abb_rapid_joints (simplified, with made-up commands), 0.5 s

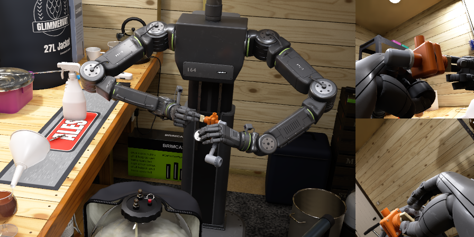R joints 63 46 -102 128 124 58 7, 457 4 1090, 35 94 0, 89 -33 31, 25, tips 12 20 105, 20 58 105, 6 58 105, -8 34 56, -18 33 50. L joints 65 46 -93 91 -148 -42 -113, 508 28 1051, -5 -94 -32, -50 31 -81, 14, tips 17 -24 104, 18 -51 106, 4 -50 105, -11 -47 101, -23 -47 92. Torso joints 779. Camera 1878 141 1762, -89 -13 -43, -16 99 3
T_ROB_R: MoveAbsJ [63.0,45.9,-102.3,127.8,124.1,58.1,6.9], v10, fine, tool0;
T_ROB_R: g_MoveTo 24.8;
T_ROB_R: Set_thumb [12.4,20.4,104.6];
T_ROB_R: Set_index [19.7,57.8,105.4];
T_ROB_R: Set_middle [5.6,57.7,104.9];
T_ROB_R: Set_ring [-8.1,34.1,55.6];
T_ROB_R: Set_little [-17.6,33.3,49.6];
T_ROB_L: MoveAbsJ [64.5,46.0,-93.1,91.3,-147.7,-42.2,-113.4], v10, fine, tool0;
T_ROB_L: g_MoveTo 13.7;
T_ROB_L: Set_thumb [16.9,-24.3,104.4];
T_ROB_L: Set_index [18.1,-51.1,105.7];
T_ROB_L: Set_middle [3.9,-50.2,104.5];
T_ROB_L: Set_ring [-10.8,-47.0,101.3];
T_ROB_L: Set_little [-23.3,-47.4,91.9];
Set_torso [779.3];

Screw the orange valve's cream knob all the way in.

T_ROB_R: MoveAbsJ [63.2,44.4,-102.0,126.9,124.9,58.2,6.1], v20, fine, tool0;
T_ROB_R: g_MoveTo 18.5;
T_ROB_R: Set_thumb [12.4,25.4,104.6];
T_ROB_R: Set_index [19.7,53.8,105.4];
T_ROB_R: Set_middle [5.6,54.7,104.9];
T_ROB_R: Set_little [-18.3,33.3,49.0];
T_ROB_L: MoveAbsJ [64.6,46.1,-93.2,91.4,-147.7,-42.1,-113.4], v10, fine, tool0;
T_ROB_L: g_MoveTo 0.6;
T_ROB_L: Set_thumb [18.5,-58.4,87.4];
T_ROB_L: Set_index [16.7,-27.6,94.3];
T_ROB_L: Set_middle [4.0,-46.8,103.1];
T_ROB_L: Set_ring [-9.8,-42.1,99.3];
T_ROB_L: Set_little [-23.2,-48.1,91.9];
